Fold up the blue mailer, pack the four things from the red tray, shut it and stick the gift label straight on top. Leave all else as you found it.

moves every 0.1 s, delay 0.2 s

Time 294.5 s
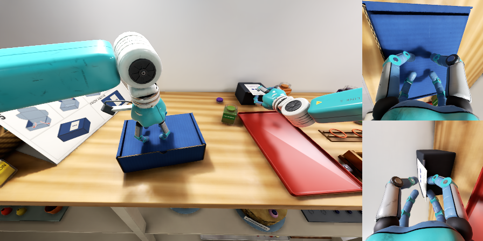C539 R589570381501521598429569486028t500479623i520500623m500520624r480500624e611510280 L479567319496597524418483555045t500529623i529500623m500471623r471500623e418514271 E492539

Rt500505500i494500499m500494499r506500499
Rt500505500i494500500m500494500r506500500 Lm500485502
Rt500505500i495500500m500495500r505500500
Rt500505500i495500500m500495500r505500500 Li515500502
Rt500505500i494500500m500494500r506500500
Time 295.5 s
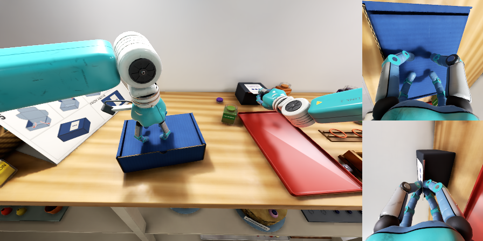C539 R589570380501521598429569486003t500492624i508500624m500508624r492500624e611510280 L479567320496597524418483555047t500529623i530500623m500469623r471500623e418514271 E492539

Ri484500490m500484490r516500490 Li513500503m500489503
hold
Li512500503
Lm500490503
R500498499
R500493499501500500500 L499500498m500490502
R500486500503500500500 L498492498
R500479500504500499500 L494486502i509500501m500493501
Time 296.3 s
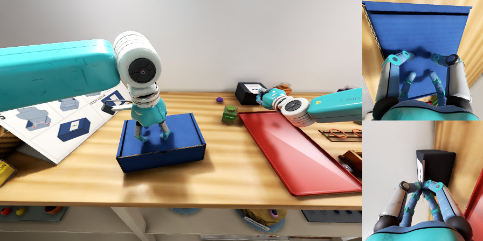C539 R589570381501521598429569486000t500493622i507500623m500507623r493500623e611510280 L479567319496597524418483555047t500529623i530500623m500469624r471500623e418514271 E492539

R500475499503500499500 L489484507500500500500i497500499m500504499
R500471495503500500500e515482498 L486485509499500499500i490500498m500509498
R500467491e519478497 L484487510i489500498m500509498
R497465480500499500500e525474492 L482489511499500500500
R491466468498499500500 L480490513498499500500i496500499m500503499
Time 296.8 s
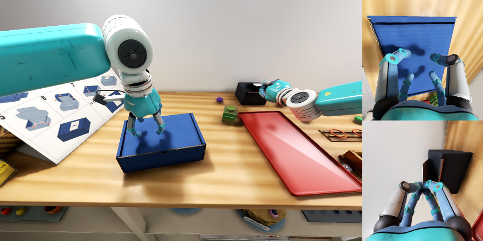C539 R589560380501516599429570490000t500493622i507500623m500506623r493500623e616504280 L474561322496597523418484555052t500529623i537500625m500465625r471500623e414511272 E492539

R479474463497498500500 L479491513
R466486464497497500500 L479491513499500500500
R457495466498497500500 L479492513498500500500
R455499468498496500500 L480493513
R455500469498496500500e489509507 L484494510499500499500
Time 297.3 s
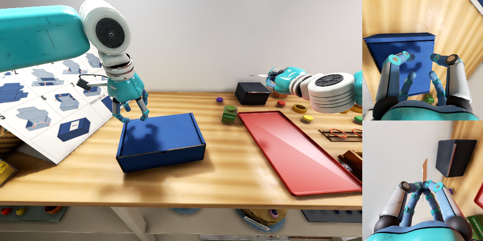C539 R580545365499519598430569485000t500493622i507500623m500506623r493500622e627493275 L464556329496598520418485555046t500529623i530500623m500470623r471500623e409506273 E492539

R455500468498496500500 L487494508
R454499468498496499500 L489495506499500500500
R454499469497496499500 L491496505
R455499469497497500500 L495496503
R455499469498497500500e475519510 L498497501
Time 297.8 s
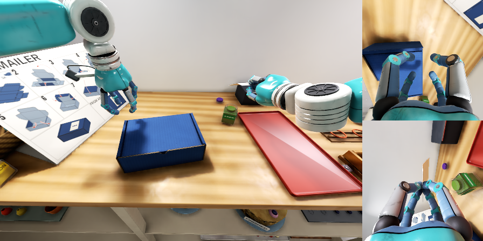C539 R555546347492523597431569478000t500493622i507500623m500506623r493500623e621499278 L455554334497598517417488555046t500529623i530500623m500470623r471500623e406503273 E492539

R454500468498496500500e472519510
R454499469498496500500e469520509 L500499499
R455499470497496500500
R454500470497496500500
R452501474497497499500
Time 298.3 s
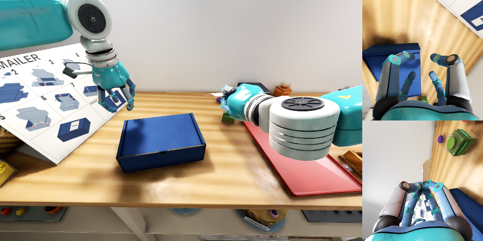C539 R530546331486528595433568470000t500493622i507500623m500506623r493500622e607510283 L454553335497598517417488555046t500529623i530500623m500470623r471500623e405502274 E492539

R450502479496499499500
R449503484495499499500e449514504
R451504488494500499500
R460504492495500499500
R471502494496500500500
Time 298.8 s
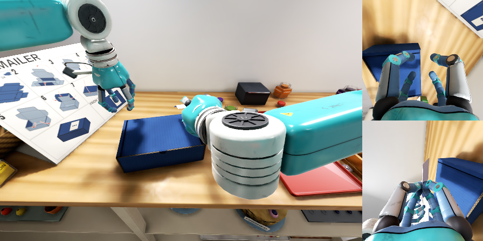C539 R503547318482535592435566462000t500493622i507500623m500506623r493500622e583520285 L454553335497598517417488555046t500529623i530500623m500470623r471500623e405502274 E492539

R484500496
hold
R500499499
Rt500509495
hold
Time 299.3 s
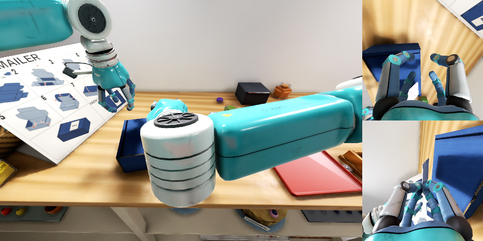C539 R490549316483541590436564459000t500493622i507500623m500506623r493500622e569523284 L454553335497598517417488555046t500529623i530500623m500470623r471500623e405502274 E492539

R500499499
hold
hold
hold
R500505498 L510499500
R500511496 L521500502
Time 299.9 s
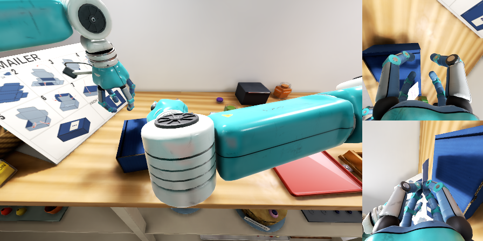C539 R490549316483540590436564459000t500493622i507500623m500506623r493500623e569523284 L454553335497598517417488555046t500529623i530500623m500470623r471500623e405502274 E492539

R500514495500501500500 L532502504
R500513494 L538502505500501500500
R501513493 L542503505
R502513492 L542505505
R502512492 L537509503
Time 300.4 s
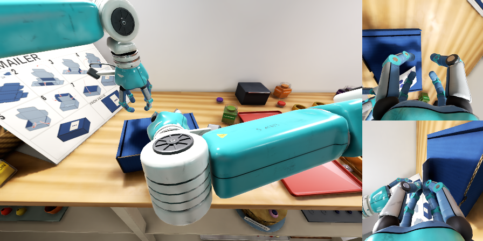C539 R490556314484540590435564459000t500493622i507500623m500506623r493500623e569525282 L468555337497599517418488556046t500529623i530500623m500470623r471500623e416502277 E492539

R502512492 L529513501
R501513492 L520514499
R500511494 L513512499
R500506497 L506507499
R500502498
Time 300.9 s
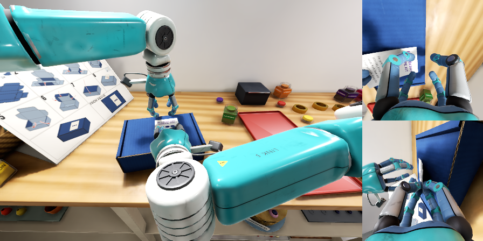C539 R490563310484540590435564459000t500493622i507500623m500506623r493500623e569529278 L485561339497598517418487556046t500529623i530500623m500470623r471500623e434502279 E492539

hold
hold
R502498501 L501503499
R503498503 L502508500
L503510500
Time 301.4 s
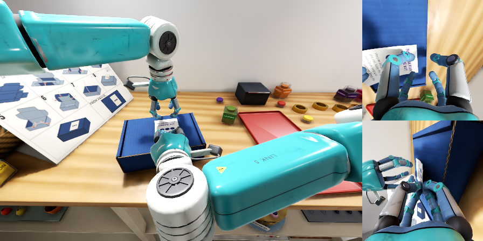C539 R490565309483541590435564459000t500493622i507500623m500506623r493500623e569530277 L485563339497598517418488556046t500529623i530500623m500470623r471500623e436503278 E492539

L502508500500499500500
L500506500
L500506500
hold
Ri484499489
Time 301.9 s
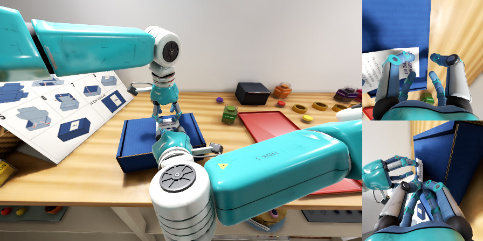C539 R491565311484540590435564459000t500493622i507500623m500506623r493500623e569529278 L486567339497599517418488555046t500529623i529500623m500470623r471500623e439504278 E492539

Lm500500501
hold
hold
L499503500
L500502499i500500502m500500502
L500502494
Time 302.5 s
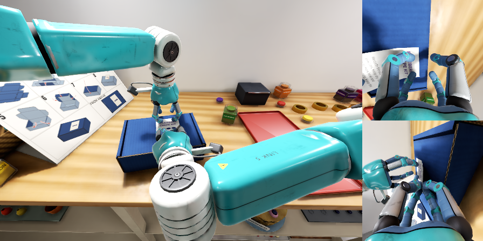C539 R491565311484540590435564459000t500493622i506500622m500506623r493500623e569529278 L486567339497599516418488555045t500529623i529500622m500471622r471500623e440504278 E492539

L501501489
L502501486i502500501
L502501485i504500501m500497501
L502501485m500496501
L502501485i505500501
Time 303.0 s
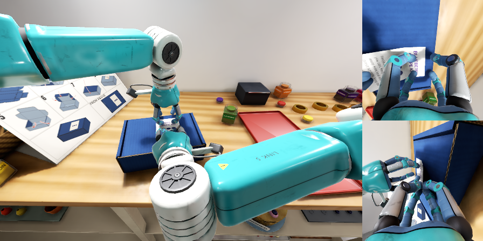C539 R491565310484541590435564459000t500493622i506500622m500506623r493500623e569529278 L487567335497598517417488555043t500529623i527500623m500473623r471500623e437505277 E492539

L502501485m500495501
L502501485i506500501
L501502489i507500502m500493502
Li508500502m500492502
Ri484499490r515499490 Li509500502
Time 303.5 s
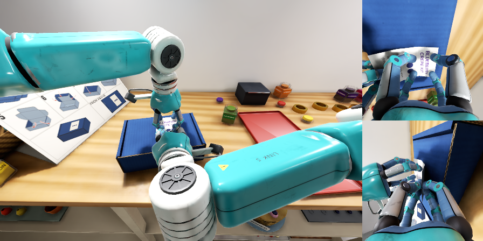C539 R491565310484541590435564459000t500493622i507500622m500506623r493500623e569530278 L488567329497598518417487555042t500529623i526500622m500474623r471500623e433508275 E492539

Lm500491502
R500499499500500500500 Li510500502m500490502
Li511500502m500489502
R500498500
Lm500490502
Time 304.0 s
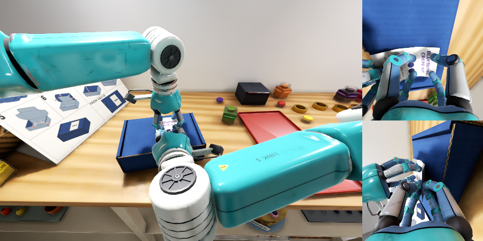C539 R491565310484542589435564458000t500493622i507500622m500506623r493500623e569530278 L488567328497598517417488555043t500529623i527500622m500473623r471500623e432509275 E492539

Rt500508496i487499492m500487492r513499492 Li510500503m500490502
Rt500503498i494500497m500494497r506500497 L500504497
Rt500499500i501500500m500501500r499500500 L500505497m500490502
Rt500498500i502500500m500502500r498500500 L500506497
Rt500498500i503500500m500503500r497500500 L500506497i510500502
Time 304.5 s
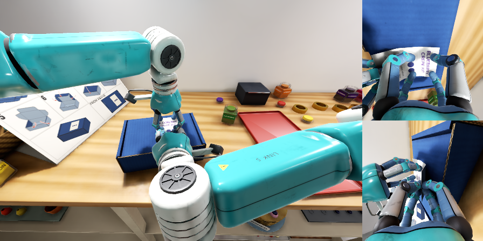C539 R491565310484542589435564458002t500492623i507500623m500507623r492500623e569530278 L488567328497598517417488555045t500529623i529500623m500471623r471500623e432509275 E492539

Rt500497499i504500499m500503499r497500499 L500506497
Rt500493499i507500499m500508499r493500499
Rt500494500i508500500m500509500
Rm500507500
Ri503500501m500503501r498500501 Lm500493502
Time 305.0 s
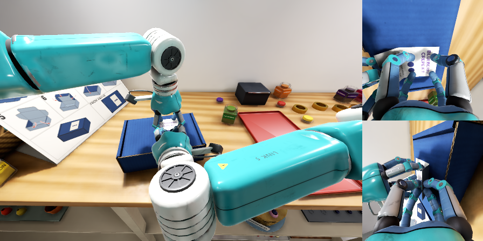C539 R491565310483541590435564459013t500486622i513500622m500513622r487500622e569529278 L488567328497598517417488555046t500529623i529500623m500470623r471500623e433509275 E492539

Rm500500501
hold
R501498497m500499500
R501497494
R502497492 Li510500503m500494502
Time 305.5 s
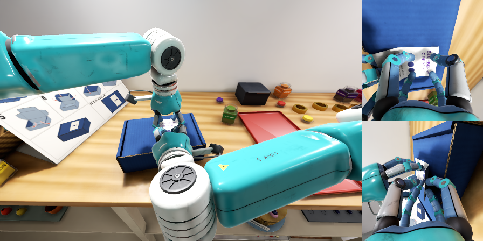C539 R491565310484541590435564459021t500483623i517500623m500517623r483500623e569530278 L488567328497598517417488555046t500529623i529500623m500470623r471500623e433509275 E492539

R501498492501500500500
R502498491
R502499490
R502500488
R502500487
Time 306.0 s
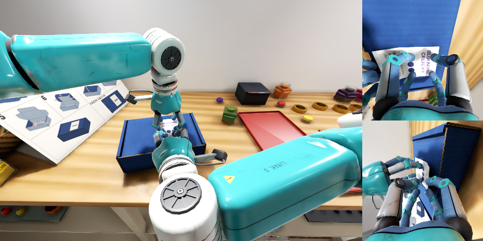C539 R492564306484540590435564459020t500483623i517500623m500517623r484500623e570531276 L488567328497598517417488555046t500529623i529500623m500470623r471500623e433509275 E492539

R502500491
Lm500495503
hold
hold
Lm500495502
L499506498i509500502
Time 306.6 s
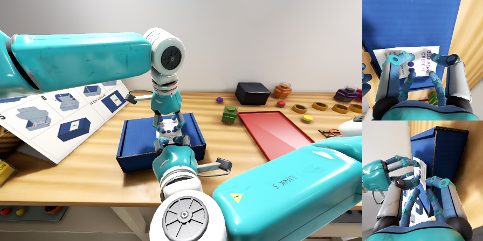C539 R493565301484540590435564459020t500483623i517500623m500517623r484500623e570532275 L489567328497598517418488555045t500529623i530500624m500471624r471500623e433509275 E492539

Lm500494501
R500499501
Li508500502
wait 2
R500505496 L499504498
R500511492502499500500 L499503498
R500513489
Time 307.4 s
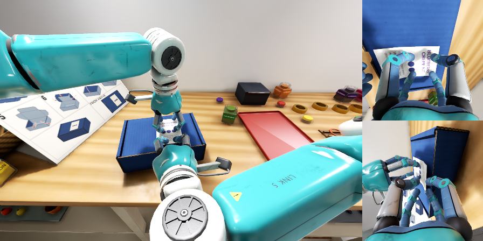C539 R493565302484540590435564459020t500483623i517500623m500517623r484500623e570532275 L489567328497599517417488555045t500529623i530500623m500471623r471500623e433509275 E492539

R500513490502500500500 L499503497
R500514494 L500503493i507500502m500495501
R500515499 L501503489
R500513504 L501503487
R499511506 L501503486
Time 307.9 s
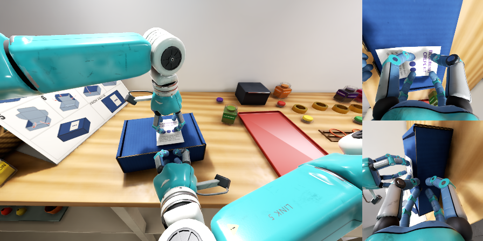C539 R493573298483538591436566461020t500483623i517500623m500517623r484500623e569535271 L489567327497598517417488555047t500529623i530500624m500470624r471500623e432509275 E492539

R499506504 L502503486m500497500
L502503486i506500501
Rr499500500 L501503486m500498500
L501503487
Rt500499501 L502502487m500499501
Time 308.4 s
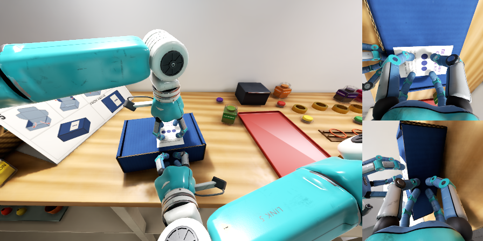C539 R492577299483538591436566461020t500484623i517500623m500517623r484500623e568536270 L490567321497598517418488555048t500529623i530500623m500468623r471500623e430511274 E492539

L502502487i505500502m500500501
hold
L500502496i504500501
Lm500500501
Rt500498501 Lm500501500
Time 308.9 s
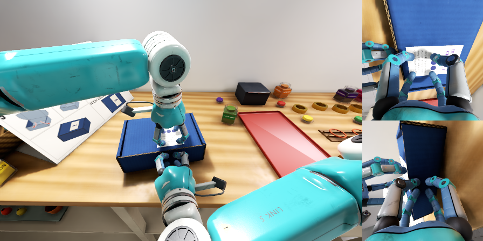C539 R492577299483538591436566461019t500484623i517500623m500517623r483500623e568536269 L491568316497598517417488555046t500529623i530500624m500470624r471500623e429513272 E492539

R501498501t500494501i504500500m500504500r496500500 L499500499t500504500i508500501m500496500r496500500
R505491498t500483500i512500500m500512500r488500500 L499492499t500507500i513500501m500491500r492500500
R512483495t500473499i519500500m500519500r481500500e512495507 L498481499i513500500m500489499
R521477499t500474498m500517500r483500500e521490512 L493473498501500500500i504500499m500495499
R529474506498500500500t500489499 L484471497502500500500i497500499m500499500
R533473512497500500500t500501501 L468475494503500501500
R535473515497500499500t500506501 L454482491504500501500
